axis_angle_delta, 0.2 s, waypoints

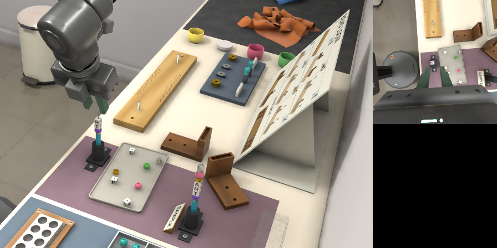R 528 -35 990, 4 39 -92, 100 -9 0, 25. Camera 849 -772 1571, -14 78 -61, 96 26 11

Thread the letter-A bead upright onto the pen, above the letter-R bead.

position: 2.6 -2.8 -2.1; rotation: -0.67 0.13 -0.73 8.2; gripper: 2.0
